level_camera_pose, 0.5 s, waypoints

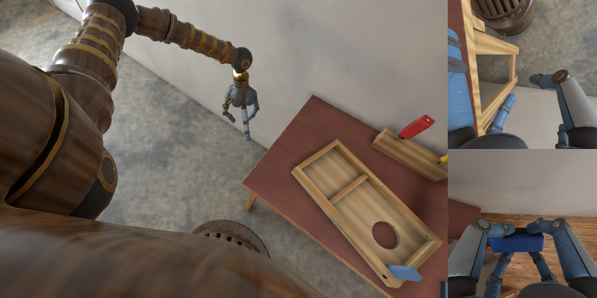R 1088 543 90, 95 11 -29, -13 -71 -69, 49, tips 0 -34 176, 30 -6 175, -6 35 176, -38 4 178. L 76 820 566, 6 97 -23, -99 2 -16, 49, tips 0 34 179, 146 0 158, 0 -35 178, -146 0 158. Base. Camera 876, 0 90 45, 100 0 0
R772636272595511471487429431049t500500500i500500500m500500500r500500500 L519705392506597477401502484049t500500500i500500500m500500500r500500500 B500500500

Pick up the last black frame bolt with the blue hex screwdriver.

R751629292595530502523430433034t497521489i474525484m522467479r535477479 L519705392506597476401502485050i499500500m501500500r500500501 B500500501
